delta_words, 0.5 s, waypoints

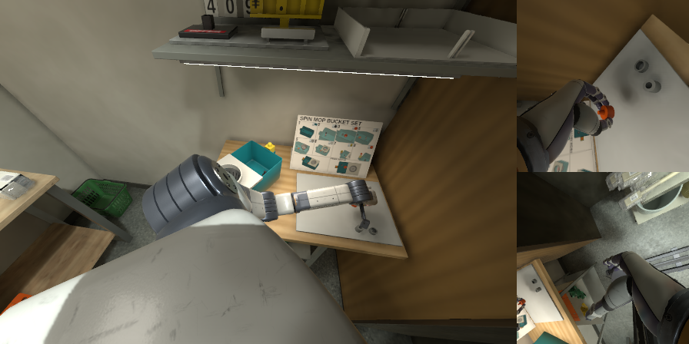R 378 539 -248, -11 40 91, 39 86 -33, 96, tips 15 -12 123, 21 106 124, 4 106 125, -13 107 122, -28 104 102. L 429 659 393, -2 91 40, -100 1 -5, 23, tips 16 -26 124, 24 -64 125, 6 -65 125, -10 -40 62, -21 -40 56. Base. Head 62 49. Camera 753, 0 76 65, 100 0 0

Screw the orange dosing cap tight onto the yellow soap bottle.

R right 0 L left 97 up 42 away 82 tipnear 1 ccw 22 tipright 1 close 15t501483495i499508498m499508497r500499496l500499497 B500500500 E500500
